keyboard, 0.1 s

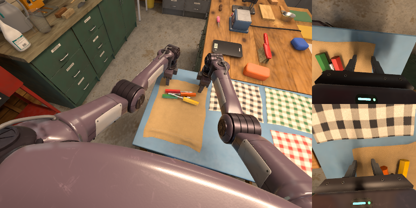R 273 622 489, -1 100 0, -28 -1 -96, 42. L 79 623 548, 0 100 0, 28 0 96, 43. Base. Camera 1517, 0 86 51, 100 0 0

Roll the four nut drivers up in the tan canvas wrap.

R> f2 L> f2
